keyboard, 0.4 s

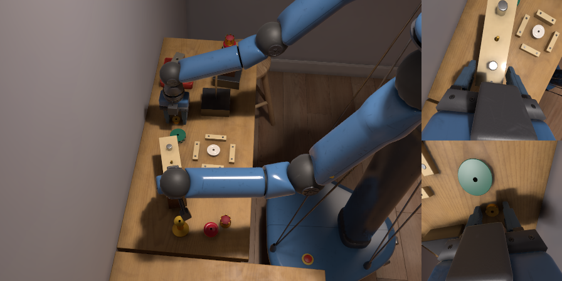R -117 1189 925, 0 100 0, -100 0 9, 48. L -103 1106 625, -9 86 50, 99 0 17, 70. Base. Camera 1204, 0 82 57, 100 0 0

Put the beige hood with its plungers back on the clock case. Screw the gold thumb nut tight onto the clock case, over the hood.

L> d3 f1 s23 i2
